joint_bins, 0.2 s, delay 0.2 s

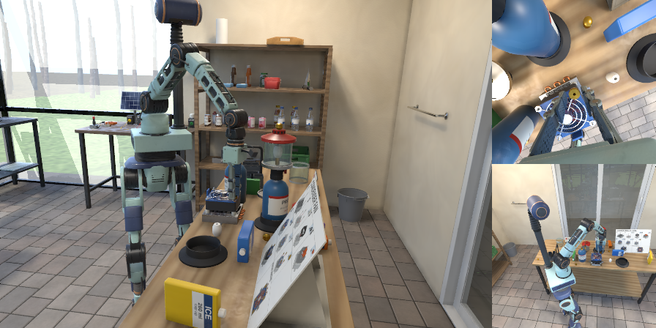R joints -17 50 9 85 -11 46 -17, 554 221 126, 1 -1 -100, 73 -68 1, 35. Torso joints 444. Base. Camera 1715 -202 573, -90 36 -26, 37 93 3

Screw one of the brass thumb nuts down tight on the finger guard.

142 132 148 127 109 133 57 65 128 128 128 128
